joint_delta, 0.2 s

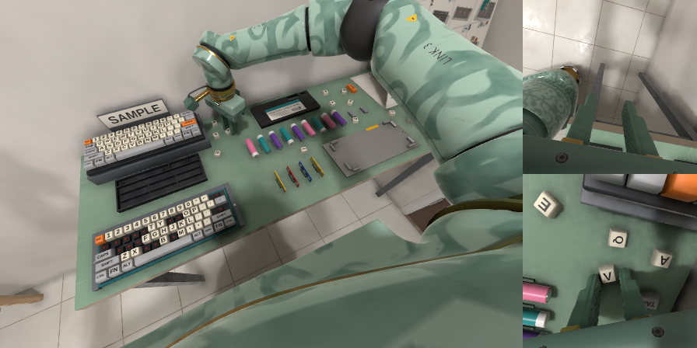R joints 108 17 -113 74 -103 84 -86, 590 -102 14, -1 0 -100, 90 44 -1, 23. L joints -20 74 48 127 142 -140 -8, 340 452 121, 0 0 -100, 100 1 0, 30. Torso joints 224. Base. Head -24 60. Camera 178 -27 440, 46 -20 -87, -40 -92 0

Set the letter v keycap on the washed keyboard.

R498500500499499498501500 B500500500 E500500
